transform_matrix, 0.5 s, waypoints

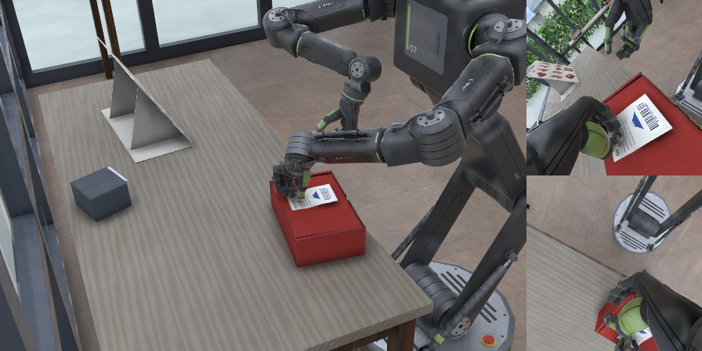R 345 -91 149, 85 -16 -50, -49 7 -87, 18, tips 15 30 124, 23 63 125, 6 64 125, -10 40 66, -22 39 60. L 468 43 93, 1 -1 -100, 17 99 -1, 8, tips 16 -39 121, 21 -61 123, 4 -62 123, -12 -67 122, -28 -69 110. Base. Camera 981 1218 975, -29 -79 -54, -92 38 -7
right matrix: -0.172 -0.494 0.852 0.345 -0.985 0.074 -0.156 -0.091 0.014 -0.866 -0.499 0.149; gripper: 0.018; thumb: 0.015 0.030 0.124; index: 0.023 0.063 0.125; middle: 0.006 0.064 0.125; ring: -0.010 0.040 0.066; little: -0.022 0.039 0.060
left matrix: -0.986 0.168 0.008 0.468 0.168 0.986 -0.013 0.043 -0.010 -0.011 -1.000 0.093; gripper: 0.008; thumb: 0.016 -0.039 0.121; index: 0.021 -0.061 0.123; middle: 0.004 -0.062 0.123; ring: -0.012 -0.067 0.122; little: -0.028 -0.069 0.110
base: 0.000 0.000 0.000

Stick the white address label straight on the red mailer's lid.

right matrix: -0.172 -0.494 0.853 0.345 -0.985 0.073 -0.156 -0.090 0.015 -0.867 -0.499 0.149; little: -0.021 0.039 0.059
left matrix: -0.986 0.168 0.009 0.468 0.168 0.986 -0.012 0.045 -0.011 -0.011 -1.000 0.091; gripper: 0.032; thumb: 0.014 -0.022 0.125; index: 0.022 -0.071 0.127; middle: 0.003 -0.068 0.126
base: 0.000 0.000 0.001
